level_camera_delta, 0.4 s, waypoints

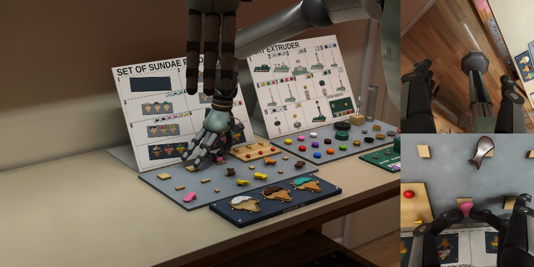R 70 742 1751, -7 100 -5, -75 -9 -66, 8, tips 0 -15 129, 23 95 136, 0 11 131, -23 100 132. L 24 258 935, 0 100 0, 4 0 100, 126, tips 0 76 145, 23 -74 147, 0 -74 147, -23 -74 147. Base. Camera 765, 1 36 93, 100 -4 0

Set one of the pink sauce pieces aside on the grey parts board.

R500504499499499499498t500501500i500504496m500500500r500500500 L500500500 B500500500
